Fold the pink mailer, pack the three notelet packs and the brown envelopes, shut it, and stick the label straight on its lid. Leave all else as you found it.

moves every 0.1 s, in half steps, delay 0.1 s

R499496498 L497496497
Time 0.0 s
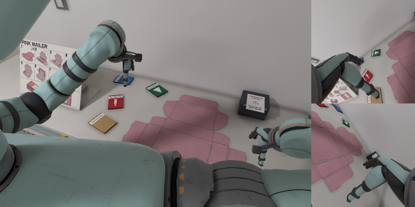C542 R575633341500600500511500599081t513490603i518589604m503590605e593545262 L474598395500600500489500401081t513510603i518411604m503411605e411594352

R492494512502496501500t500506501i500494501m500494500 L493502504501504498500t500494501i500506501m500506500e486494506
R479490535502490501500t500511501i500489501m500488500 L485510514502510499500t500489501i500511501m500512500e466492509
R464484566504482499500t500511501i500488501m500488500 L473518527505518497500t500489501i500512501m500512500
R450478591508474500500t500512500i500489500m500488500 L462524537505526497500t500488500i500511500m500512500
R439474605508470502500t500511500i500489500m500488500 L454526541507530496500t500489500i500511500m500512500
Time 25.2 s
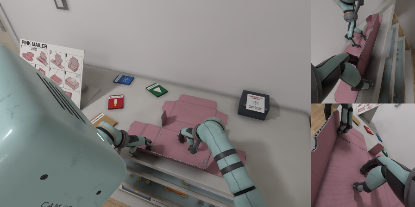C542 R527671374500600501445499584036t513515604i517563605m503563605e561642288 L481670365509599505412511454045t512489604i517432605m503432605e384639351

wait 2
Rt499500501
L504498501
Ri501502501m500501501 L503500503
Ri501502500
L502498501
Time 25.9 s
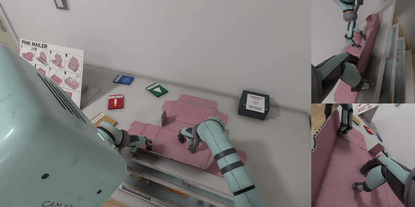C542 R527671375500600500445500584036t513515605i518563605m503564605e561642288 L482670365509599505412510454044t512489604i518432605m503432605e384639351

hold
Ri500502500
Rm500501500 L500496508
L496494522
L498494535500502500500
L506492543500508500500
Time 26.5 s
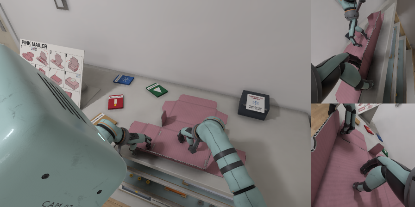C542 R527671375500600500445500584037t513515605i518564605m503564605e561642288 L481669369509599505412510454044t512489604i518432605m503432605e384638352

Rt499500500 L517488547500516500500t500497500i500501500
Ri499500501 L529488542500524500500t500493500i500504500m500502500
L542488535500530500500t501488498i500507499m500504499
L551488524500532500500t501482497i500511498m500506499
Rt499501500 L558490509501532498500t500490498i500505499m500503499
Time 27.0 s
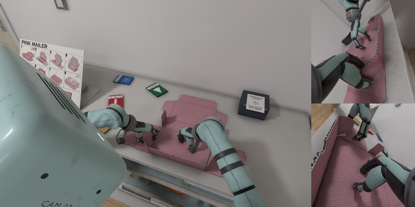C542 R526671375500600500445500584037t512514605i518564606m503564605e561642288 L489667380510600503404510473034t514483604i517437605m503435605e389631359

L560494495501532498500t499506501i500497501m500500501
Rm500499500 L556496479500530500500t499512502m500499501
L550498467500530500500t499512502
Ri500501500 L540502458500530500500t500507501
L529504452500528500500
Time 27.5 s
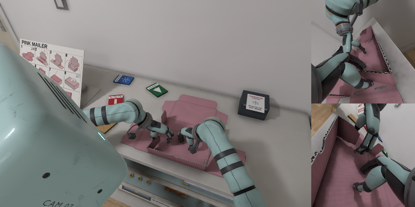C542 R526671375500600501445499584037t512514605i518564606m503564605e561642288 L503666375510599500401510503039t512488605i518436606m503436605e404628363

L519504456500522500500t501501500
Rt500501500 L511504464500514500500t501499500e511514493
L504502474
L502500488t502497500
Rm500501500 Lt502496500
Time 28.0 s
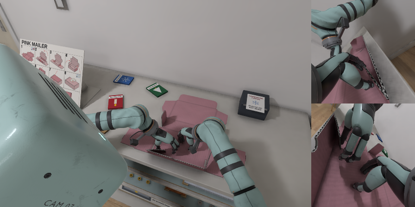C542 R527671375500600500445499584037t513515604i518564605m503563605e561642288 L507668365510599499402510517041t511490605i518436606m503436605e408631362

Rt500502500 Lt502496499
L500498500t502496499
Ri499500500 Lt502496499
L500496508
Ri500499500 L496490526500494500500t501498500
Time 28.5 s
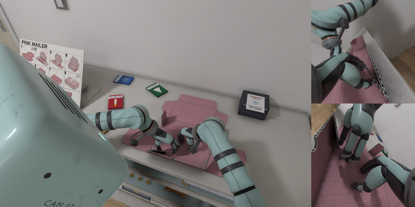C542 R527671374500600500445499584037t513515604i518564605m503564605e561642288 L507668365510599498402510517036t513485604i518436606m503436605e408631362

Ri500499500 L493472538500486500500
L489448538500482500500
R503516497 L486428531500484500500t500501501
L490416520500490500500
Rt500502501m500500501 L496430526499498502500t499500500i500501500
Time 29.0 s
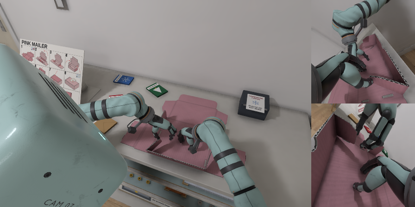C542 R527671374500600500445500584037t513515604i518564605m504564605e561642288 L504655374510599500401510505036t513484604i518436606m503436605e406624366

L500466550501508504500t500493499i500505499m500502500
Ri500498500 L502496571500516506500t499498500i500502500
L503506580500518508500t500496500i500503500
Rm500499500 L503506580502518507500t500502500i500499500m500502500
L504506578504516507500m500501500
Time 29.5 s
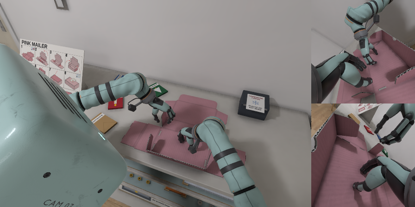C542 R527671374500600500445500584036t513515605i518563605m504564605e561642288 L504649391505600499401505516030t513481604i517439605m503438605e412616369

L502510571502514507500i500499500
L503516561502514507500
L502526542503510505500
Rt499501499 L501532517
Ri499500500m499499500 L499532504
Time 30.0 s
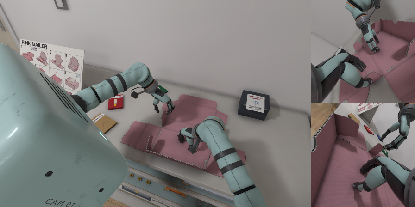C542 R527671374500600500445500584036t513515605i518563605m504564605e561642288 L504654406500600499404501528032t513483604i518438605m503439605e428611368

L500526500
L501516498
hold
L500500500
Ri500500501m500499501
Rt500502501 Lt500495500i500505500m500505500
hold
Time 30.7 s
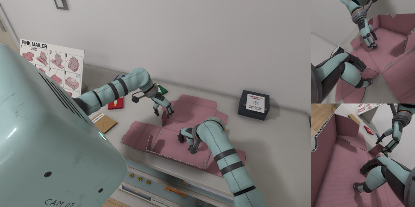C542 R527671374500600501445499584036t512515604i517563605m503564605e561642288 L504659407500600500404500528032t513483604i518438605m503439605e429613367

Li500505500m500505500
Ri501501500 Lt500496500i500505500m500505500
Rt500501500 Lt500497500i500505500m500505500
Rm501499500 Lt500497500i500505500m500505500
Lt500497500i500506500m500505500
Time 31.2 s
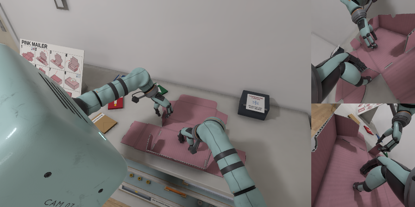C542 R527671374500600501445499584036t513515605i518563606m503564606e561642288 L504659407500600500404500528018t513477604i517446605m503446605e429613367

Lt500496500i500505500m500505500
Ri500501500 Li500506500m500505500
Lt500496500i500506500m500505500
Rm500499500 Lt499496500i500506500m500505500
Ri500501500 Lt499496500m500505500
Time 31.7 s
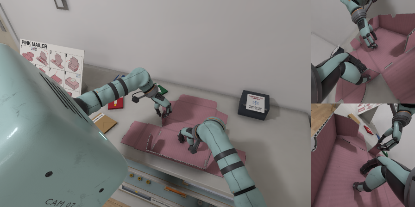C542 R527671374500600501445499584036t513515604i518563605m504564605e561642288 L504659407500600500404500528006t513472604i518454606m503454605e429613367

Rm499499500 Lt500496500
Lt501494498i500505498m500502498
Ri500502500 L500500500t502481492i499513494m501506496
Lt504470484i498520489m501510493
Lt505468481i498522487m501511493
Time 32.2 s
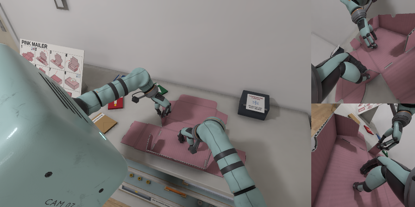C542 R527671374500600500445500584036t513515604i518564605m503564605e561642288 L504659407500600500404500528000t513469604i516459605m504457605e429613367

Ri500501500 Lt505468482i499523487m501512494
Rt499500500
hold
Rm500499500 Li497522487
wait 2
Rt499500501i499501501 L499496496509500497500
L499496489519500493500
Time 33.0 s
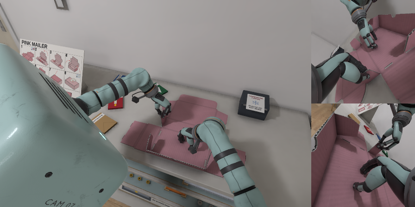C542 R527671374500600500445500584036t513515604i518564605m503564605e561642288 L504659407500600500404500528000t512468604i518460605m502457605e429613367

L495494482526500491500
L492494477533500489500
Ri500502500m500501500 L492498472538500484500
L491498468541500483500
L489500466533502487500
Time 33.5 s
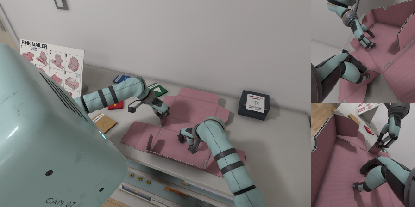C542 R527671374500600500445500584036t513515605i517563606m503563605e561642288 L503658403510596527404503528000t512468604i518460605m502458605e412620367

Rt499500500 L492504464521502492500
L492508464510500495500
L490514464
Rt498500500 L489522466
L491526468
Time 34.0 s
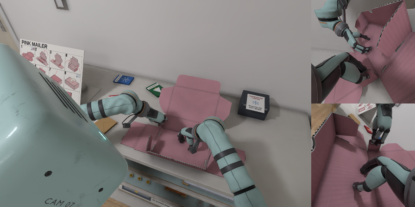C542 R527671374500600500445500584036t513515605i518564605m503564605e561642288 L501659394518588545404505529000t511468604i518460605m502458605e402627364

L492530472
L494532479t508468481
L496530486
L498526493
L499518498
